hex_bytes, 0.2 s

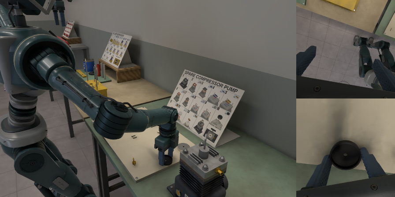R 77 590 716, 0 100 -1, 62 1 79, 57. L -516 93 1309, 0 100 0, 60 0 -80, 110. Base. Camera 605, 0 40 92, 100 0 0

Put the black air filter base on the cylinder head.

7EF7F5722800800800822800800800800800800000800800800
